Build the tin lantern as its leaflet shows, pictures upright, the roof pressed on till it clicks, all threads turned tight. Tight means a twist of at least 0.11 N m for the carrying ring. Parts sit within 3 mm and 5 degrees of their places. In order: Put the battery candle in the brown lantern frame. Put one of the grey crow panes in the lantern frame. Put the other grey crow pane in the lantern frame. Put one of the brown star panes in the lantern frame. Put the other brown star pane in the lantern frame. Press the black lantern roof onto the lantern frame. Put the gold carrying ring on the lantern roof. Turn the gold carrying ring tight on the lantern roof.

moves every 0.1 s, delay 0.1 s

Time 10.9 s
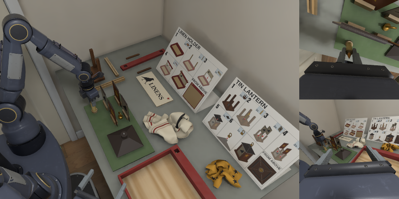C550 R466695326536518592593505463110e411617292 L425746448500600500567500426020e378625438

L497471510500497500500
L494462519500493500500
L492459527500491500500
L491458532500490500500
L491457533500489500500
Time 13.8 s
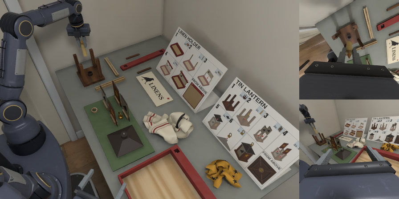C550 R466695327536518592593505463110e411616292 L408706518500600500600500500020e372630450

L500515498
L500528498501500500500
L500537498
L500543498
L499546499
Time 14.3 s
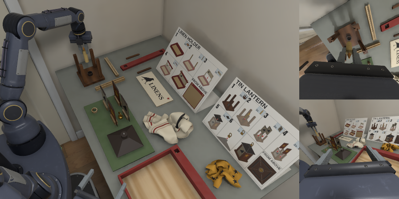C550 R466695327536518592593505463110e411616292 L408719517500600500600500500020e374632452

L499540500
L499533500
L499524499
L499515499
L500506499e505503501
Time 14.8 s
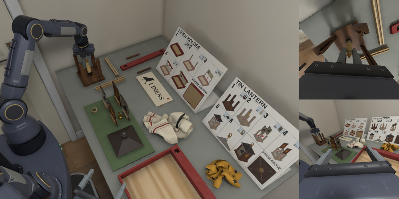C550 R466695327536518592593505463110e411616292 L408738517500600500600500500020e377638458

L500501499e505501499
hold
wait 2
L499500500
L499503500
L499505500
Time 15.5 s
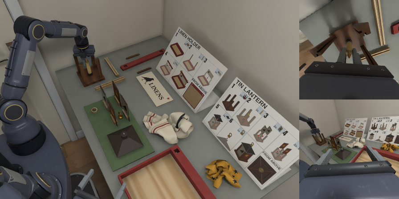C550 R466695327536518592593505463110e411616292 L408739517500600500600500500020e379639458

L499505499
L499505499
L499505499
L499505500
L500504500
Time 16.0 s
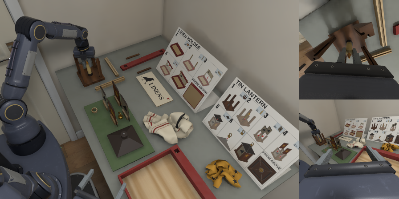C550 R466695327536518592593505463110e411616292 L408743517500600500600500500020e380640459

L500504499
hold
L499499499
hold
hold
hold
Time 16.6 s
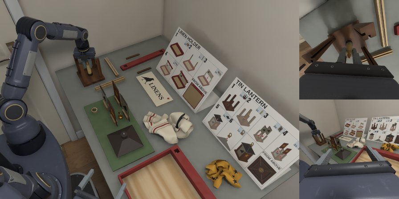C550 R466695327536518592593505463110e411616292 L408744517500600500600500500020e380640459

hold
hold
L499499500500500500514
hold
L500499499
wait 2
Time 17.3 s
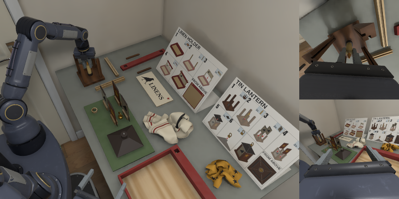C550 R466695327536518592593505463110e411616292 L408744517500600500600500500027e380640459

hold
L499496500
L499488500
L499478499
L499465499
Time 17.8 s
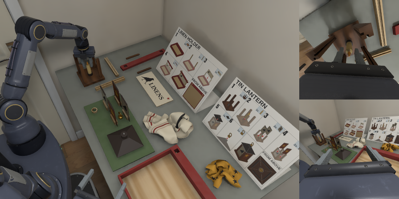C550 R466695327536518592593505463110e411616292 L408740518500600500600500500034e379640459

L501458497
L504455493501499500500
L511462484503498501500
L521475471506495502500
L529487461508494503500
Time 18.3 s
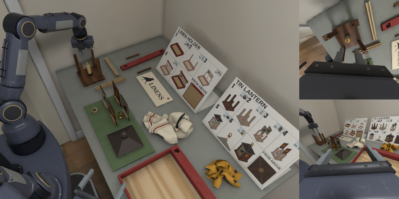C550 R466695327536518592593505463110e411616292 L412720513500600504600500502034e374631451

L533493457510493503500e509485470
L532496458510493502500e512488471
L532497457509493502500e515491472
L532497456509493503500
L533497456510493503500
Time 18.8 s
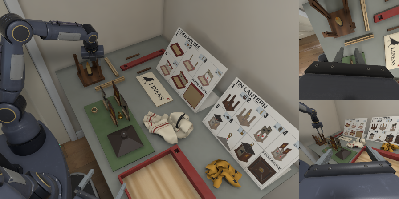C550 R466695327536518592593505463110e411616292 L429718491493598520599503515034e379624436

L532498457510493502500
L532498457509493502500
L532498457509493502500
L533498456509493503500
L532499457509493503500e532512464
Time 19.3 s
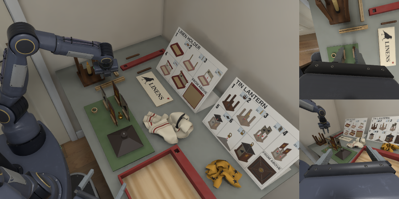C550 R466695326536518592593505463110e411616292 L448716465485591538595504530034e394625417

L531501458509493502500e533516462
L531503458510493502500
L531506457510493502500
L529510460509493502500
L524512467507494502500
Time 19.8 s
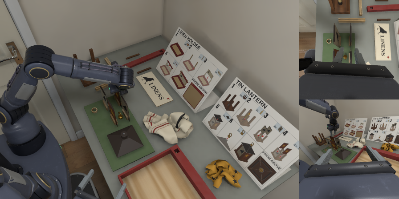C550 R466695326536518592593505463110e410616293 L464718445476584549591502541034e408633401

L519512474506496502500
L512509483504497501500
L507505490502498500500
L502502496
hold
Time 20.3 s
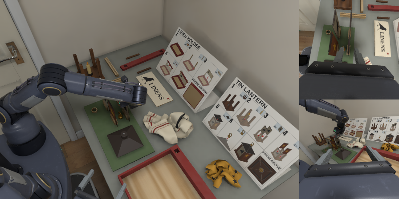C550 R466695326536518592593505463110e410616293 L472723434471579554588500547034e418645392

hold
L499499500
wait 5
L498499502
hold
hold
